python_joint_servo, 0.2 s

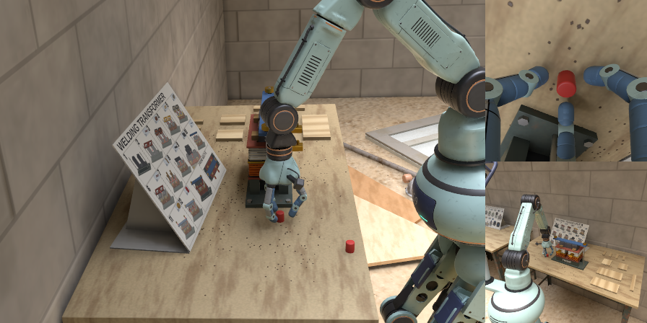R joints -7 32 111 -1 30 18, 448 56 25, 1 1 -100, 98 -18 1, 40, tips 0 -28 147, 24 14 147, -24 14 146. Torso joints 289. Base. Camera 655 1386 802, -8 -90 -43, -99 11 -4
arm.servo_j([-0.117, 0.550, 1.937, -0.019, 0.526, 0.308])
arm.gripper.move(0.040)
arm.move_thumb(0.000, -0.028, 0.147)
arm.move_index(0.024, 0.014, 0.147)
arm.move_middle(-0.024, 0.014, 0.146)
torso.move(0.289)
base.move(0.000, 0.000, 0.000)

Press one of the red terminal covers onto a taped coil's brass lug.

arm.gripper.move(0.019)
arm.move_thumb(0.000, -0.016, 0.147)
arm.move_index(0.014, 0.008, 0.147)
arm.move_middle(-0.014, 0.008, 0.146)
